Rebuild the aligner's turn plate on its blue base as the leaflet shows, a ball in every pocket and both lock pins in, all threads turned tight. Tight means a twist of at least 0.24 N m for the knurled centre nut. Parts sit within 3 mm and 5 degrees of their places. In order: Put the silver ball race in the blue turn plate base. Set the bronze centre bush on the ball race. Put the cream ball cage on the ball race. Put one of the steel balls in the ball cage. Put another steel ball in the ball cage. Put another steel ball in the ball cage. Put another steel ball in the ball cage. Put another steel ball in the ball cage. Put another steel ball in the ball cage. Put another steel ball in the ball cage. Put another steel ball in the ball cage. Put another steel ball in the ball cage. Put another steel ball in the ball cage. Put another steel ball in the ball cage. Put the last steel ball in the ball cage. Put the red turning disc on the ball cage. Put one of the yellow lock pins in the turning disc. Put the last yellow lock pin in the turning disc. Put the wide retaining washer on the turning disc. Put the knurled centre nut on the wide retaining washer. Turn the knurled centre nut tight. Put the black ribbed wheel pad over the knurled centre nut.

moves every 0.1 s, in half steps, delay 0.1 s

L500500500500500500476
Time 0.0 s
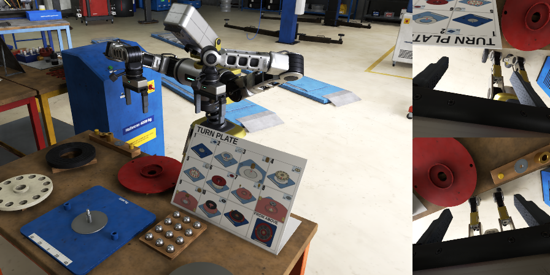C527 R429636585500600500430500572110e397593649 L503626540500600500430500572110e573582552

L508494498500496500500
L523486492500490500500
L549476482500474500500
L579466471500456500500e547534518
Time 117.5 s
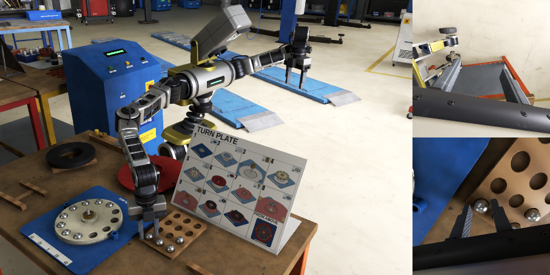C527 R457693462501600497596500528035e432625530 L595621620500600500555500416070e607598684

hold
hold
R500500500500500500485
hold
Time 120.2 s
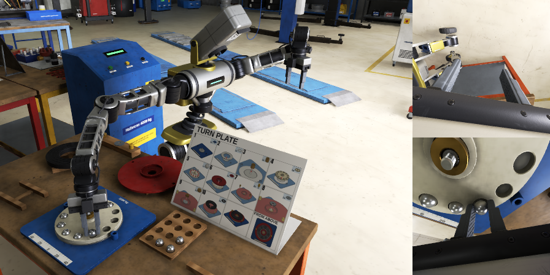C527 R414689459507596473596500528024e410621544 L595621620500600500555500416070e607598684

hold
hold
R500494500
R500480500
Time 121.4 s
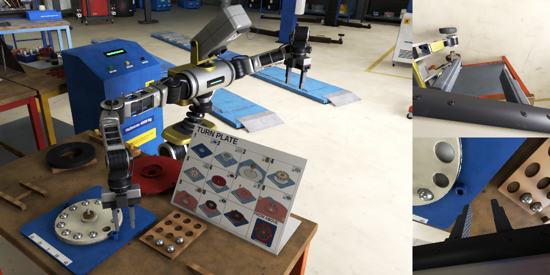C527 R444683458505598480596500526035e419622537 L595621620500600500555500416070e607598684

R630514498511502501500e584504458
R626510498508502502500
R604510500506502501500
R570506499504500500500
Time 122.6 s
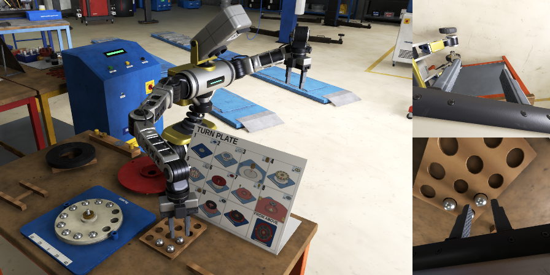C527 R482690458503599490597500525035e445626526 L595621620500600500555500416070e607598684

R502528501
R500516500
hold
R500500500
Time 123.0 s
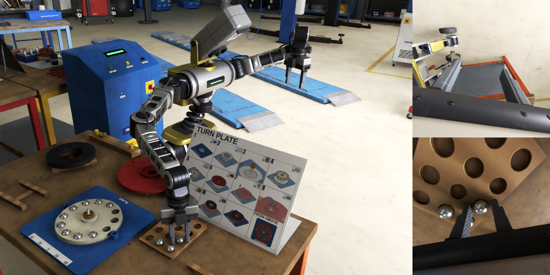C527 R482694458503599490597500525035e446627526 L595621620500600500555500416070e607598684

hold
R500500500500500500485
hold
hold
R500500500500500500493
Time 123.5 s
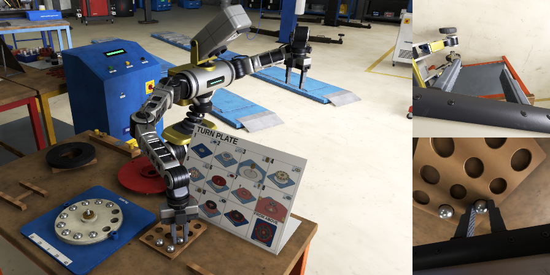C527 R482694458503599490597500525024e446627526 L595621620500600500555500416070e607598684

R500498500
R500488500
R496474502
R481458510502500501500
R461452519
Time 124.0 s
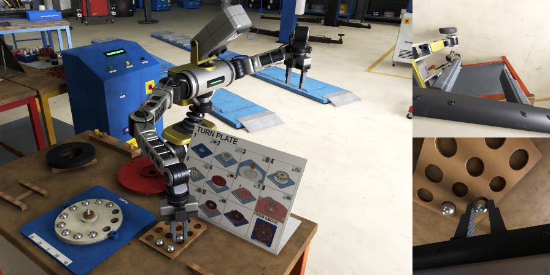C527 R481690458503599490597500525024e445627526 L595621620500600500555500416070e607598684

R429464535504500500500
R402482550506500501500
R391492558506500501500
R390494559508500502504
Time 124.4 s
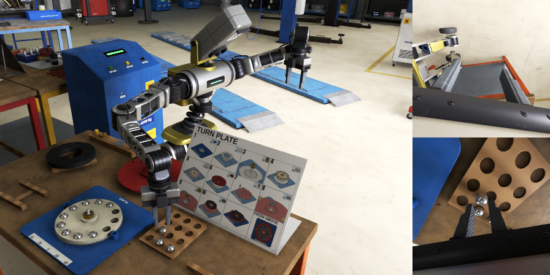C527 R462683468502600493597500525017e424622534 L595621620500600500555500416070e607598684

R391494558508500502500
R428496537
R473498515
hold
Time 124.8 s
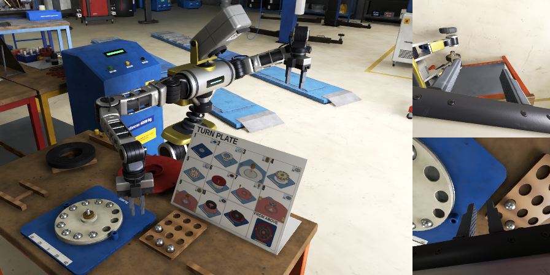C527 R446682476501600495597500525019e413621542 L595621620500600500555500416070e607598684

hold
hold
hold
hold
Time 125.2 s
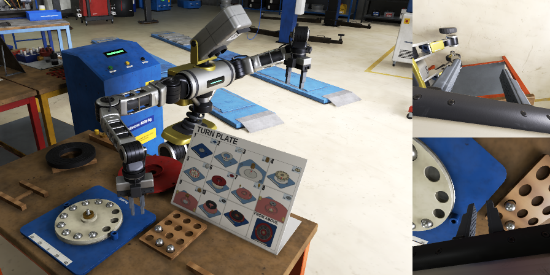C527 R447682476501600496597500525019e412621542 L595621620500600500555500416070e607598684

R515504495500500500515
R534510489502500501500
R559516481504500500500
R574520475506500501500
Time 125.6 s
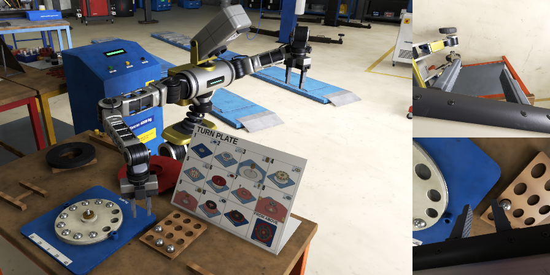C527 R451684475501600497597500525034e415621540 L595621620500600500555500416070e607598684

R565518479
R545514486502500501500
R520506493
R506502497
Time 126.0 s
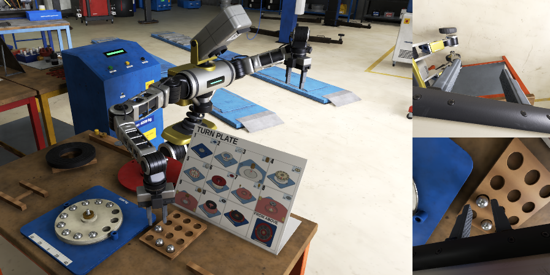C527 R464687471500600500597500525034e427624532 L595621620500600500555500416070e607598684

hold
hold
R500514500
R498528499
R498532499
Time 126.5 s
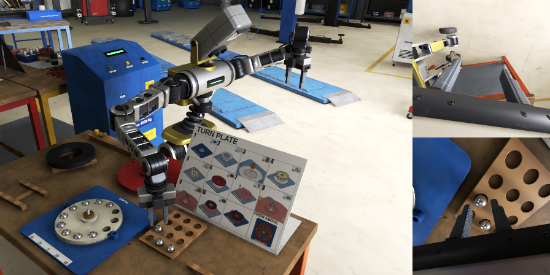C527 R464688471500600500597500525034e427624532 L595621620500600500555500416070e607598684

R501528498
R500516500
hold
hold
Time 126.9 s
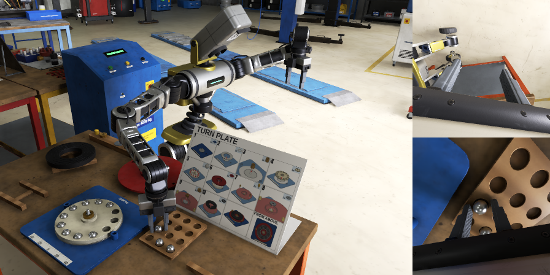C527 R464694470500600500597500525034e428625532 L595621620500600500555500416070e607598684

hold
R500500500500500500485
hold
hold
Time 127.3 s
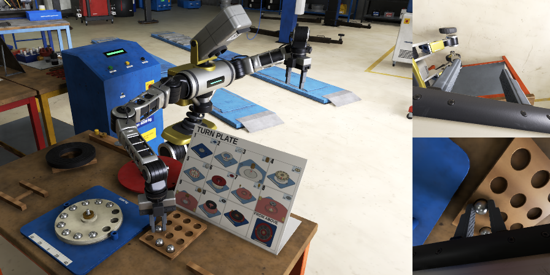C527 R463694470500600500597500525024e428625532 L595621620500600500555500416070e607598684

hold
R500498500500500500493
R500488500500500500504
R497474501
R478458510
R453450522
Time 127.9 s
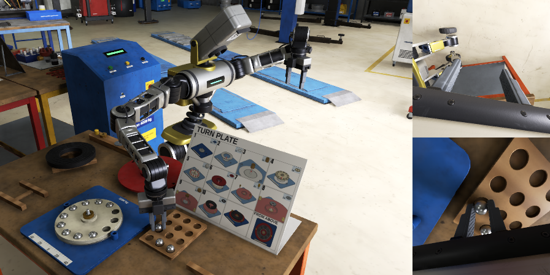C527 R463690471500600500597500525024e425624533 L595621620500600500555500416070e607598684

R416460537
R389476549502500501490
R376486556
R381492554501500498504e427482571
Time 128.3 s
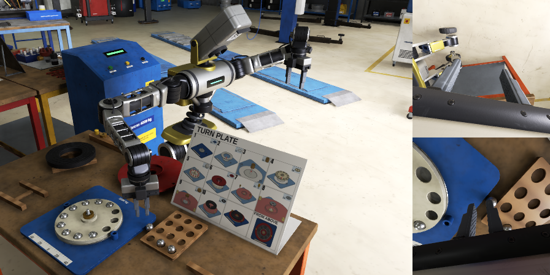C527 R447683478500600499597500525016e413621542 L595621620500600500555500416070e607598684

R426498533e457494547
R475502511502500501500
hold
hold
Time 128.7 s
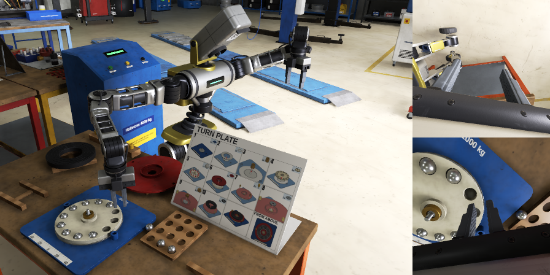C527 R430682485500600500597500525020e403619552 L595621620500600500555500416070e607598684

hold
R512502495500490500515
R529508486500476500500
R554514473500456500500
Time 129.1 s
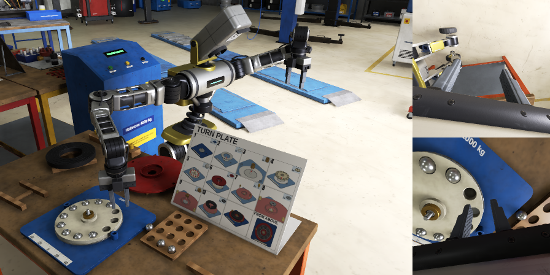C527 R432683485500600500595500530035e405619550 L595621620500600500555500416070e607598684

R576518463500440500500
R587520460500432500500
R585518461500434500500
R563514471500450500500
